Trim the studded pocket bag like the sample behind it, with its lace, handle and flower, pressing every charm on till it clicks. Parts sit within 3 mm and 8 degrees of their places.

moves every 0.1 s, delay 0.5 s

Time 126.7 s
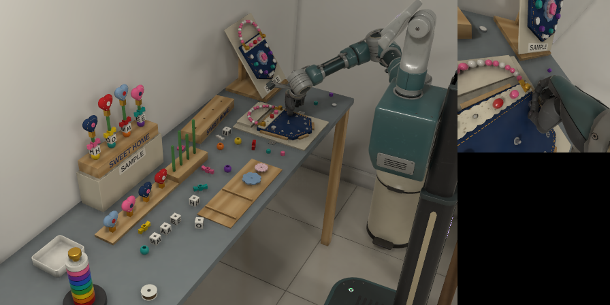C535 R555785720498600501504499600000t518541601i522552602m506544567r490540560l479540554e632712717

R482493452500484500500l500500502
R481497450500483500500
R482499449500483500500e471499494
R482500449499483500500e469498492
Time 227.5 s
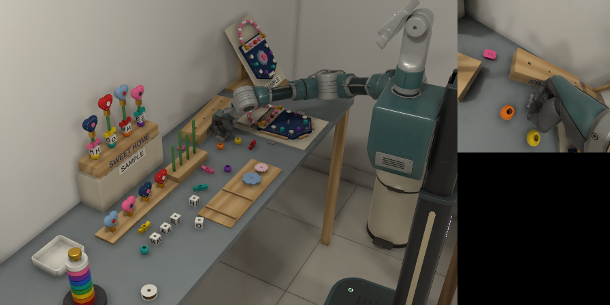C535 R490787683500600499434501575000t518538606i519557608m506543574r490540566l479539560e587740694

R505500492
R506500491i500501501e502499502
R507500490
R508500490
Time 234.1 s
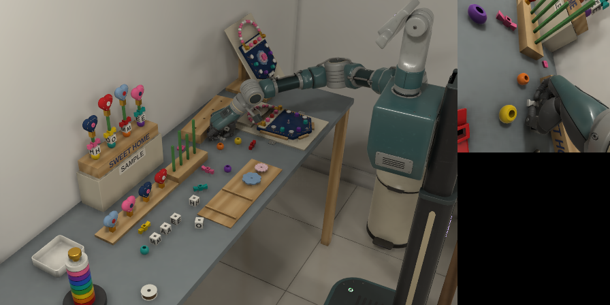C535 R489790684489596524407499462009t518530606i518564607m506543574r490540566l479539560e595732703

Rt500498500i500499500
Rt500501498i500498498m500500499r500500499l500501499
Rt501504497i501497497m500500497r500500497l501500498
Rt501505497i501496497l501500497
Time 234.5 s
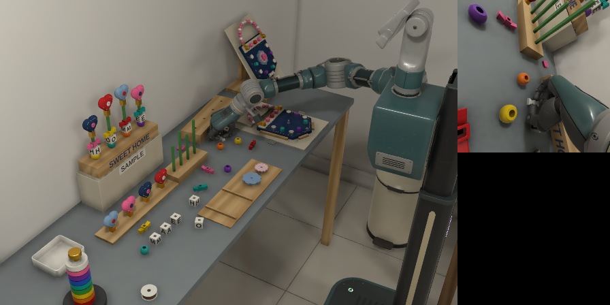C535 R489790684489596524407499462002t518535606i518560607m506543574r490540566l479539560e596732703

Rm500500497r500500497l501500497
Rt500505499i501495499m500500497r500500497
Rm500500497r500500497l501500498
Rm500500497r500500497l500500498
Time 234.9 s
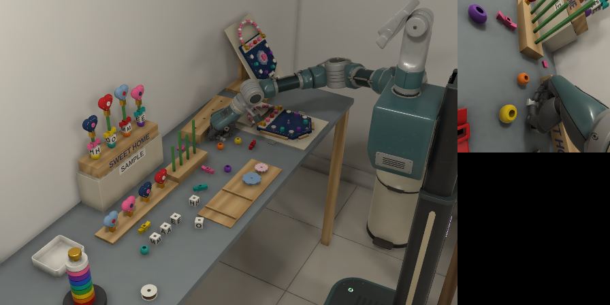C535 R489790684489596524407499462002t518534606i518558608m506543574r490540566l479539559e596732703

Rt500506497i500494497m500500497l500500498
R501494498m500500497r500501497l500500498
R502486499
R506478500500502500500t501506498i501494497m500500497l500501498
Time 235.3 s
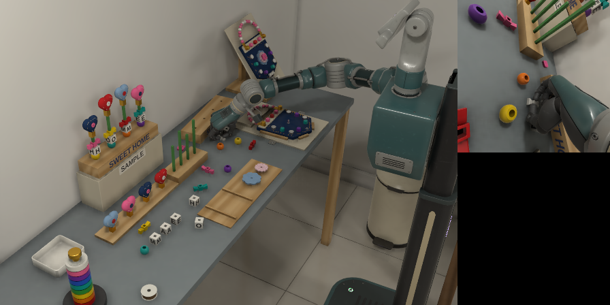C535 R489790684490596524407499462000t518535605i519557607m507543570r490540562l479539556e596732703

R512474500500506500500m500501498r499501498
R523476501500511500500e516488512
R533480503500516500500e522489514
R538487504500518500500m500501499r500502499l500501500
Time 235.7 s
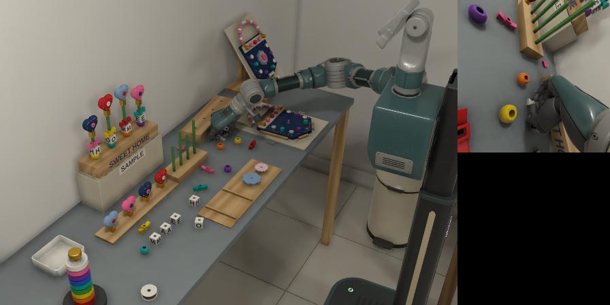C535 R489789684490596524407499462000t518536606i518557608m507543566r490540559l479539553e596732704

R538493504500519499500
R538497504500519499500
R538498504501519499500
R538499503500519499500
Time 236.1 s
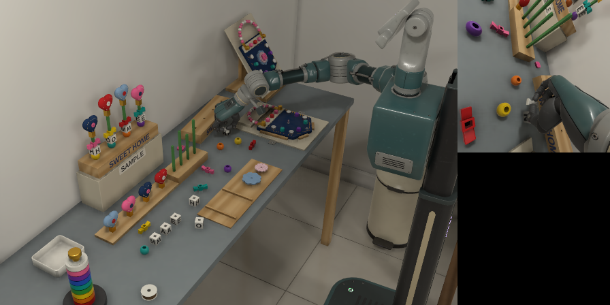C535 R494780685491596525405499470000t518536606i518557608m507544564r490542557l479540551e600728707

R538500503500519500500
R538500504500519500500
R538500504500518499500
R538500504500518499500e517496504
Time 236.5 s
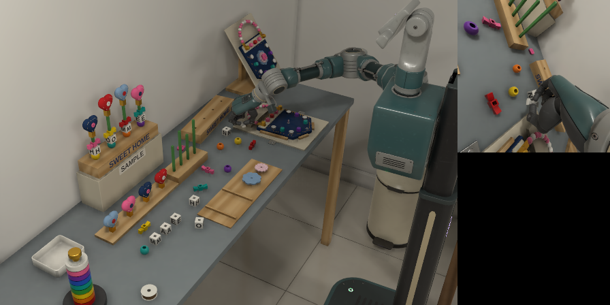C535 R510776687499596526400500497000t518536606i518557608m507545563r490543556l478541551e611727712

R538500504501519499500
R538500505501519499500
R537500504500519499500
R538500504500519499500
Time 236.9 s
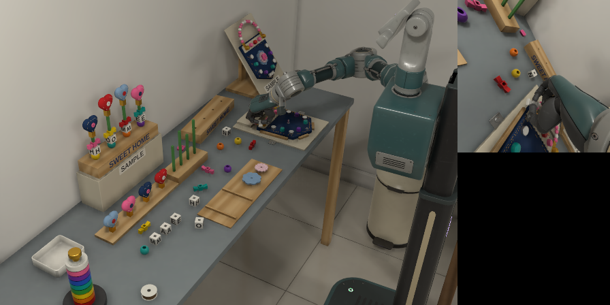C535 R525776688505596526402499521000t518536606i518557608m507545563r490543556l478541551e620727714

R538501504500518499500
R537502504500518499500
R534503504500517499500
R529504504500514499500
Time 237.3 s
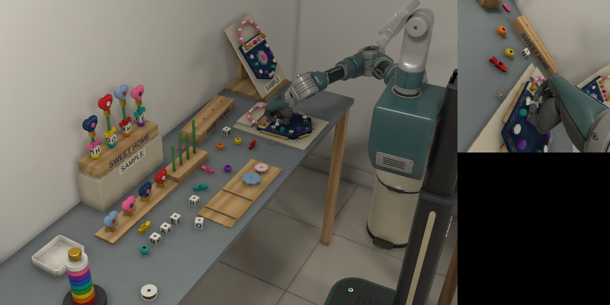C535 R543776690513596523413500550000t518536606i518557608m507545563r490543556l478541551e627726715

R523506502500511500500
R515508501500507500500
R507509499500503499500
R502506499
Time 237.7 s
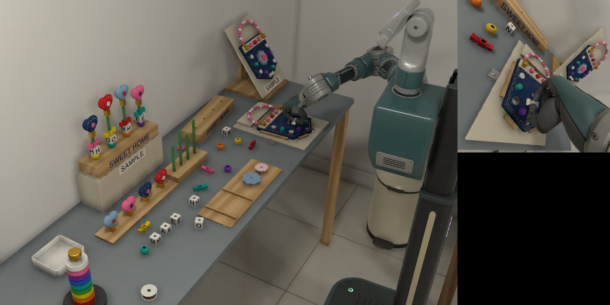C535 R557777692519596519427500569000t518536606i518557608m507545563r490543556l478541551e635727716

R500502499
hold
hold
hold
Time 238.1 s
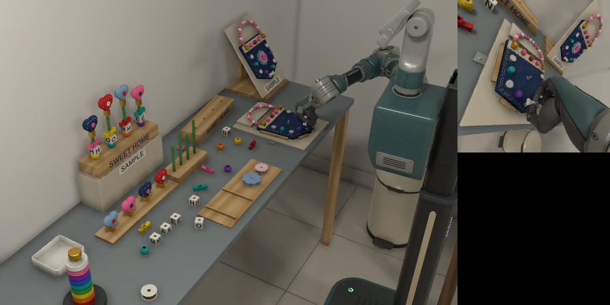C535 R569779693522596515442501582000t518536606i518557608m507545563r490543556l478541551e640727716

hold
R499498499
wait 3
R500503498501499501500
R501507497501498501500
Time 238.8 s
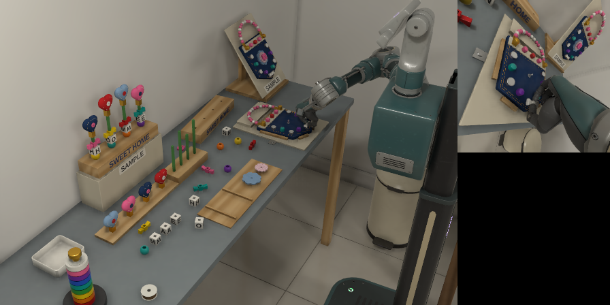C535 R570781694523596514443501582000t518536606i518557608m507545563r490543556l478541551e640727715

R501508497
R500506499
R500504499
R501503499e502497501
hold
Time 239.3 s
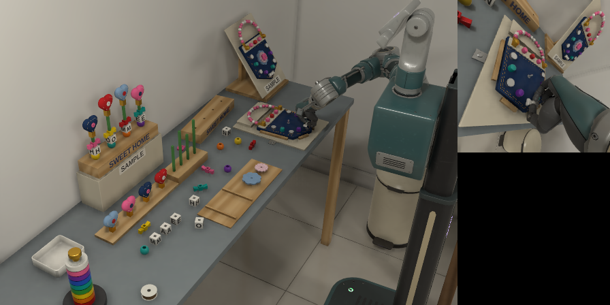C535 R569781694523596515443501582000t518536606i518557608m507545563r490543556l478541551e640728715

hold
hold
hold
Rt500504498i501495497
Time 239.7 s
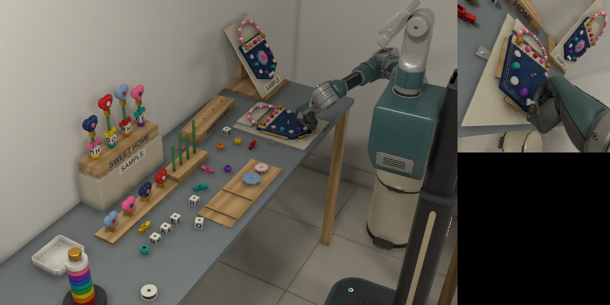C535 R569784693522596516442500581000t518536606i518557608m507545563r490543556l478541551e640729715

Rt500501499i500498499
Rt500499500i500501500
Rt500499500
Rt500498500i500502500
Rt500497500i499503500
Rt500496501i499504500
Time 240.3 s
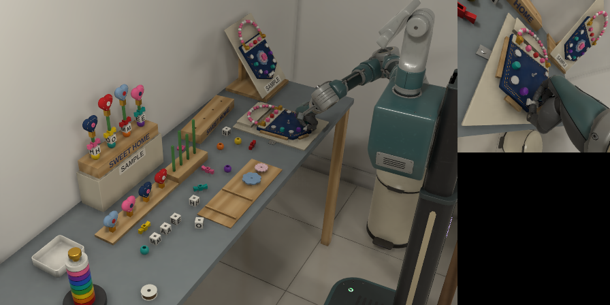C535 R569784693522596516442500581000t518536606i518557608m507545563r490543556l478541551e640728715

Rt500498500m500499503r500499502l500500502
Ri500502500m500499506r500496503l500499504
Rr500499505l500499503
R500497499m500500506r500499503l501498503
R500492499499499502500m500500505r500500502l501499503
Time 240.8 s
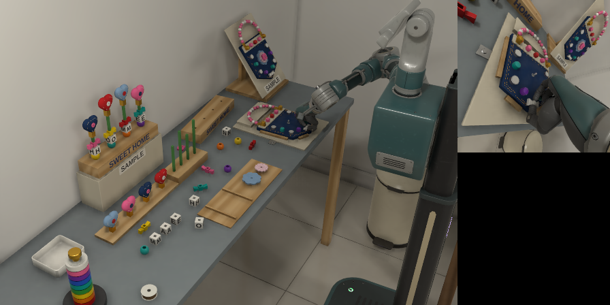C535 R569784693522596516442500581003t518533606i518559608m507545563r490543556l478541551e640728715

R500488499497499505500t500503500i500497500m500500505r500499506l501499504
R501490499494500508500t500505500i501495500
R501495499491500511500i501495500
R502500499490500513500i500496500
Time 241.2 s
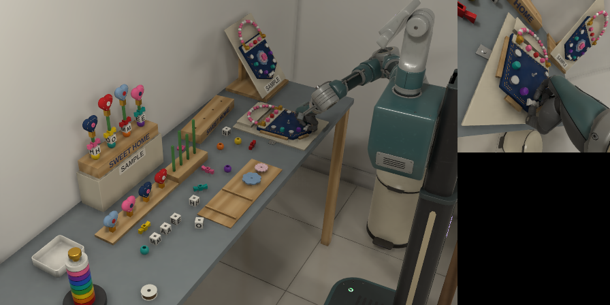C535 R569784693522596516442500581008t518531606i518563608m507544568r490540559l478540555e640728715

R501502499491500512500
R501504499495500507500t500501500
R500506499498500503500t500499500i500498499
R500507499t500503498i501495497m500500498r500500498l500501499
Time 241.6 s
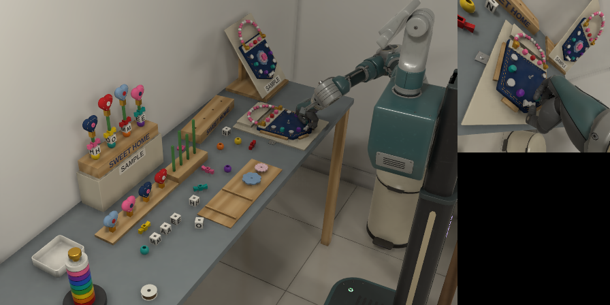C535 R569781693515598512441500581004t518533606i518560608m507544574r490540565l479539559e645725716

R500508499t500499500i500500499m499500500r500500499l500500501
R501507498t500502499i500498499m500500499l500500499
R501508498t500503500i500498500m500500497r500500497l501500497
R501509499t501505499i501496499l501501497
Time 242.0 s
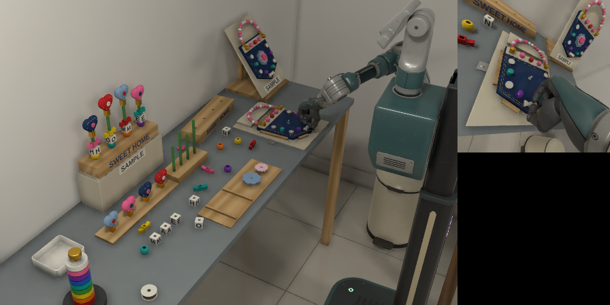C535 R569782693500600500441500581000t518536606i518557608m507544574r490540566l479539559e656721714

R501511499m500500497r500500497l501501497
R502513498t501502500m500500497r500500497l501501498
R502515498i500498501m500500497l500500498
Rm500500497r500500497l500500498
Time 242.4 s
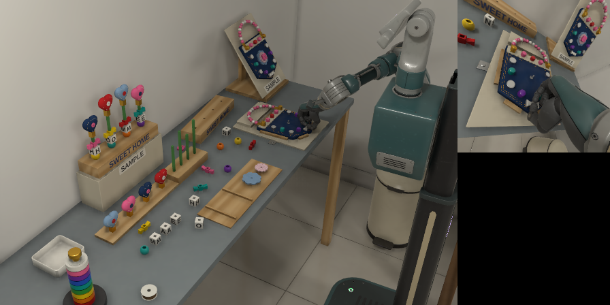C535 R569784693499600500441500581000t518538604i519554605m506544573r490540565l478539559e656722714

Rm500500497l500500498
Rt501503501i500497501m500500497r500501497l500501498
R502513499t501504501m500500497
Rm500501498l500501499
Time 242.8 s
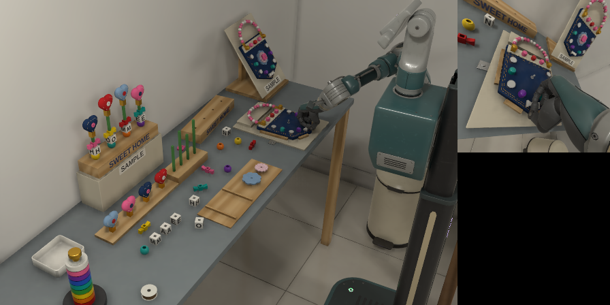C535 R568785693498600500441499581000t517541602i520552603m507544569r490540561l479540555e656722714

Ri500496501r499501499l500501499
hold
Rr500501499
R502511499r500502499
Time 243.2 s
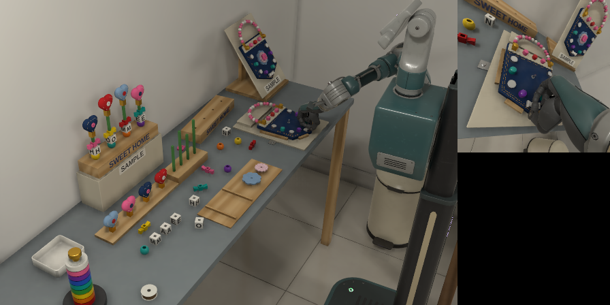C535 R568785693498600500441499581000t517540601i520552602m507544565r490540558l479540553e656722714

R503506499
R503503499
R504503498i500497501
R505503497t501503501
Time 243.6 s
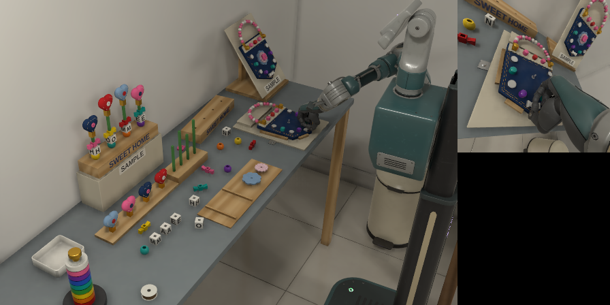C535 R568785693498600500441499581000t517540601i520552602m507545563r490541557l478542551e656722714

R505503497t501501501i500499501
R504503497t501500501i500500501
R504503497t501499502i500501502
R503501497m500500501r500500501l500500501
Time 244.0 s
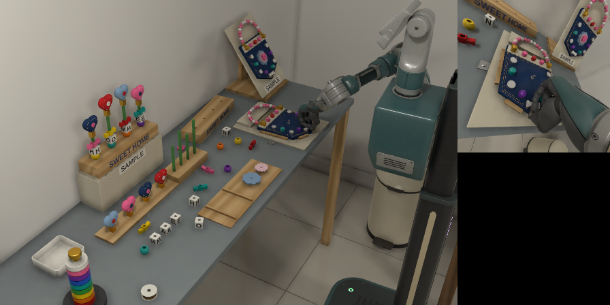C535 R568784693499600499441500581000t517540602i520552604m507545563r490543556l478542551e656722714

R503499498t500497502i499504502m500499504r500498503l501499503
R502497498t500494502i499506502m500500506r500499505l501497505
R501492499t500494501i499507502m500498508r500499505l501498507
R500486499i499505501m500498505r500499503
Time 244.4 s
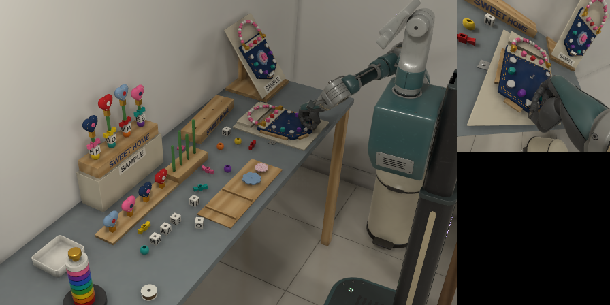C535 R569784693499600500441500581000t517541603i520552605m507545563r490543556l478542551e656722714

R500480498m500500505r500500502
R500477499r500500502
R501479499r500500502l500500501
R501485499r500500502
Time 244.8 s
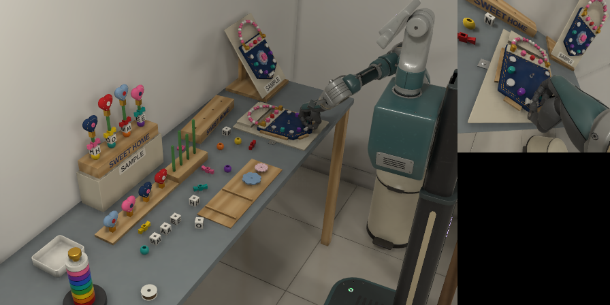C535 R570783692499600499441500581000t518538606i519556607m507544567r490541559l479540554e657721714

Ri500499500
Rr500499501
Rr500499501
hold
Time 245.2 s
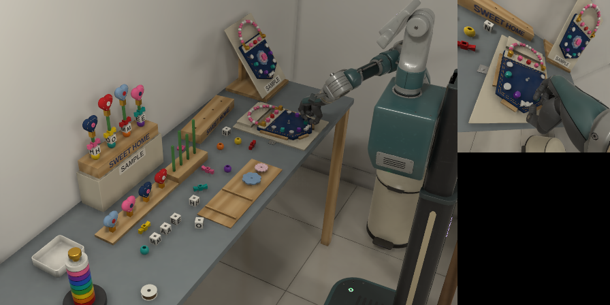C535 R570776692499600499441500581003t518534606i518561608m507544574r490541563l479539559e657719714

Rt500499502i500501502
R500499499t500494507i499509510m499500509
Rt500478517i499524517m498508529
Rt501464516i502536514m497540547
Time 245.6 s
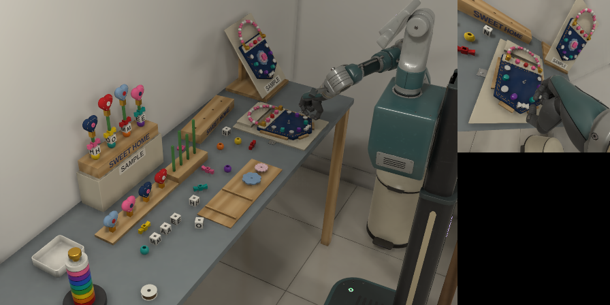C535 R570772692499600500441500581003t518534606i518561608m507544574r490540566l479539560e658718714

Rt499466509i506533505m500553539
Rt497476500m502550518
Ri504507498m503528502
Rm501512499
hold
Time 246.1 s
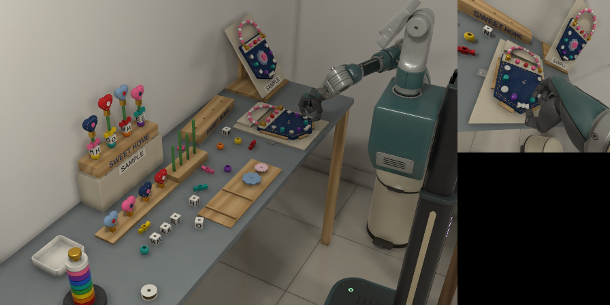C535 R570772692499600499441500581029t518519620i517579623m505547596r490540566l479539560e658718714

hold
hold
hold
hold
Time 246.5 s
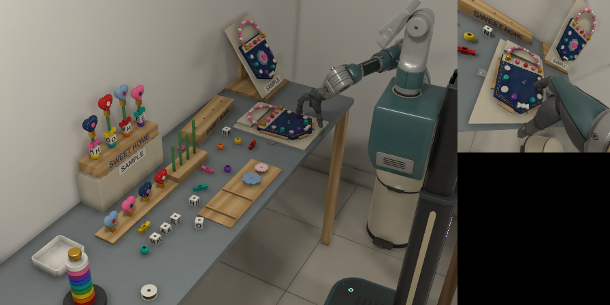C535 R570772692499600500441500581096t516489623i523605624m506604625r490540566l479539560e658718714

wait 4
R495500492500498500500t500505501i500497501m500499500
R489500483500496500500t500511501i500489501m500493500
R482501473500493500500t500514501i500485501m500488500e472509504
R476501465500490500500t500506500m500488500
R471501459501488500500t500505500m500495500
R469502455500487500500
R468502454500487500500t500508500i500497500m500498500l500500499
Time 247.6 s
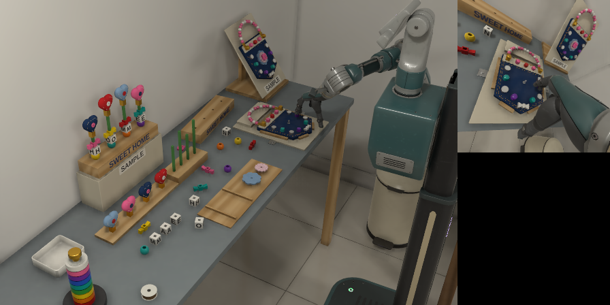C535 R569772692499600499440500580096t515489623i523605624m506606625r490540566l479539560e657719714

R468501453500487500500t500501500i501500500m500497500l501500500
R468501454500486500500i500501500e449512486
R468501454500486500500e451508484
R468502454500486500500e453507481
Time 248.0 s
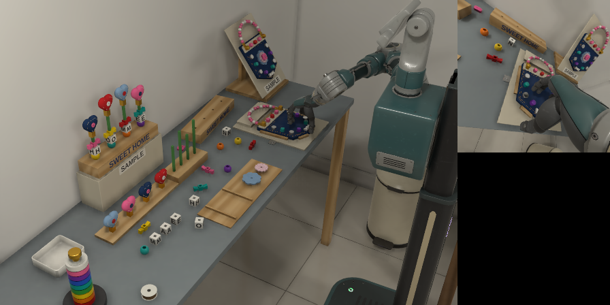C535 R561773681500600499432500573076t515501624i523591625m506593625r490540566l479539560e640725716

R468501453500487501500e455507478
R468501454500487501500e458506475
R468501454499487500500e461503475
R470502456499487500500
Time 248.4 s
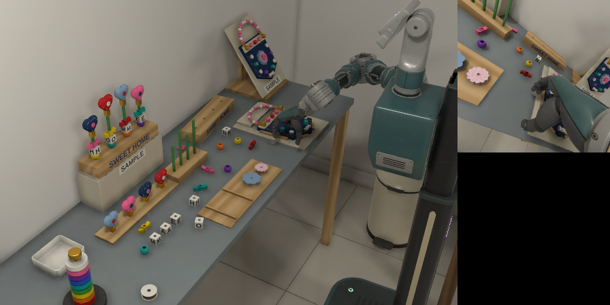C535 R545774659500600500418500557070t515505624i524590625m506591625r490540566l479539560e617733712

R472502460500488500500
R476502466500490501500
R481503472500492501500
R489504482500495501500
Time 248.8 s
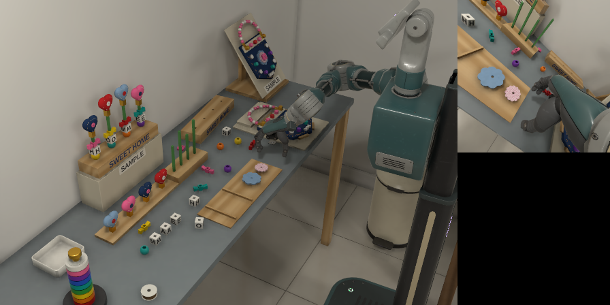C535 R533774643500600500409500542071t515504624i523590625m506591625r490540566l479539560e596735703

R494505489500497500500
R498504495
hold
hold
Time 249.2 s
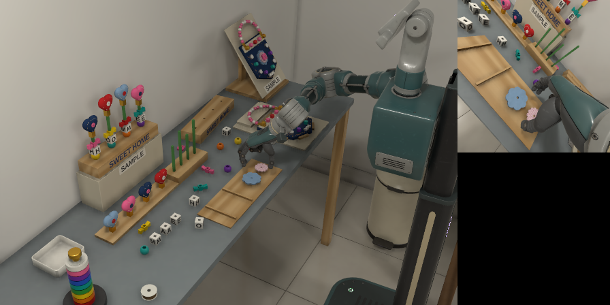C535 R518775624501600500403501523072t515504624i523590625m506591625r490540566l479539560e582736692

hold
hold
R500506499500499501500
R500511499
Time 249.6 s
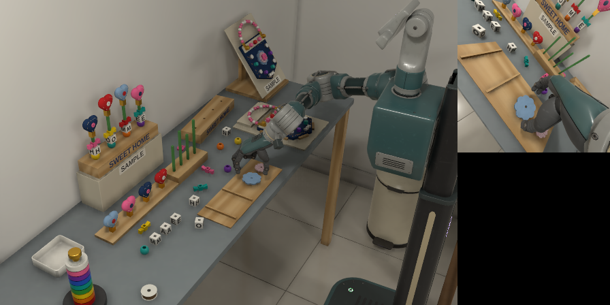C535 R515777619501600500402501517072t515504624i523590625m506591625r490540566l479539560e579738689

R501514500
R500512499e503503502
R500510499
R500506499500500500500
R501503499
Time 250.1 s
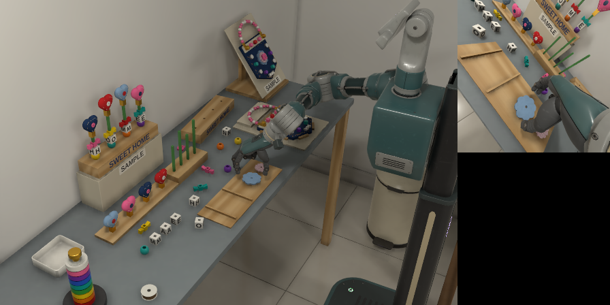C535 R515778619500600499401500517072t515504624i523590625m506591625r490540566l479539560e579738689

hold
hold
R500500498t500503500i500497500m500497500
Rt500505500i500495500m500495500
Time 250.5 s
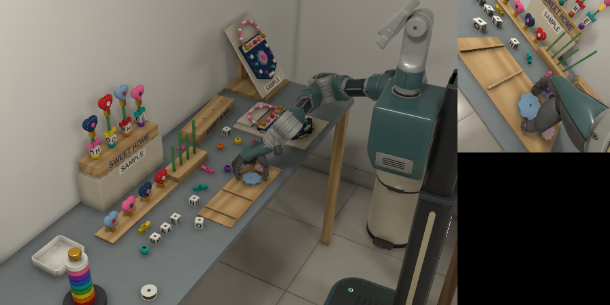C535 R515783619500600499401500517072t515504624i523590625m506591625r490540566l479539560e581740689

Rt500505500i500495500m500495500
Rt500505500i500495500m500495500
Rt500505500i500495500m500495500
Rt500505500i500495500m500495500
Rt500499500i500499500m500495500
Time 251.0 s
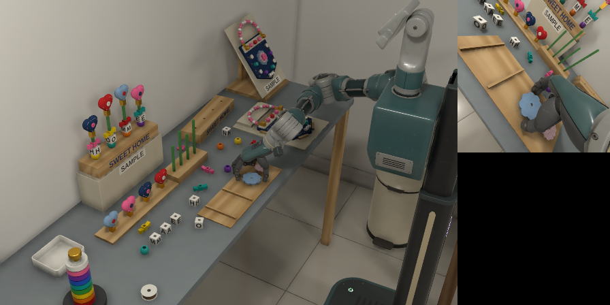C535 R515784619500600499401500517070t515504624i523590625m506590625r490540566l479539560e581740689

Rt500503500i500499500m500499500
Rt500508500i500497500m500498500r500500498l500500498
Rt500509500r500500497
R500499499i500496500r500500497l500500497
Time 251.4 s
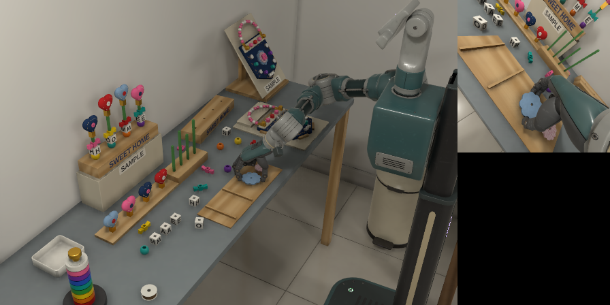C535 R515784619500600499401500517058t515510624i523583625m506583625r490540566l479539560e581741689

R500496499m500496499r500500497
R501492499r500500497l500500498
R501490499r500500497l500501498
R500491499
R500494499r500501498l500501498
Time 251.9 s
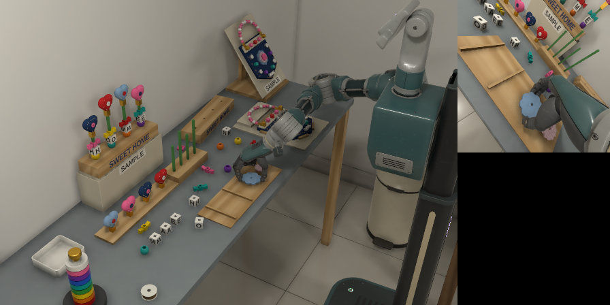C535 R515784619500600499401500517056t515511625i524582625m506582626r490540564l479539558e581741689

hold
hold
Rr499501499l500501498
hold
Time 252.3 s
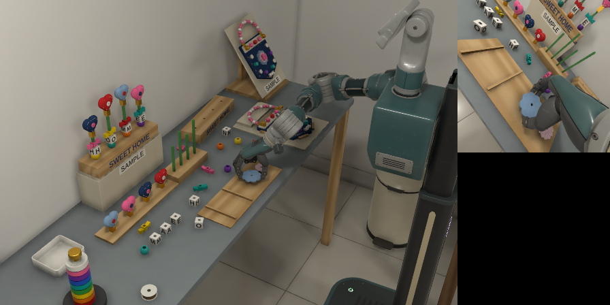C535 R515781619500600499401500517055t515511625i524582625m506582625r490540560l479540555e580739689

hold
hold
R501501499
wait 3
R502494502
R503489506
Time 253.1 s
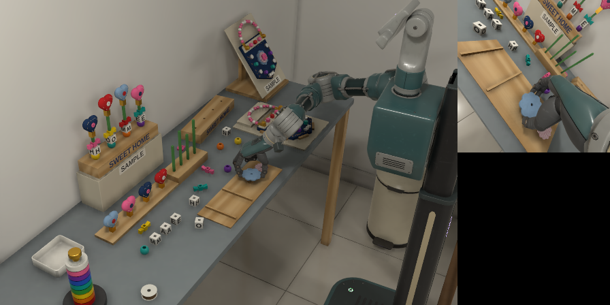C535 R515780619500600499401500517055t515511625i524582625m506582625r490541558l478542552e580739689

R507488515
R512490525
R516493535e530490530
R519495542
R521497546
